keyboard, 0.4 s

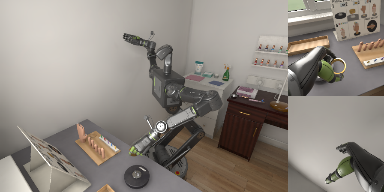R -131 116 1458, -74 -27 -61, -60 -14 79, 96, tips 15 -12 123, 21 106 124, 4 106 125, -13 107 122, -28 104 102. L -52 683 723, -42 85 31, 62 3 78, 36, tips 15 -11 124, 15 -80 126, 6 -45 63, -10 -43 56, -22 -42 51. Base. Camera 789, 0 42 91, 100 -1 0

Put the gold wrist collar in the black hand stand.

L> d21 f11 s54 q1 x15
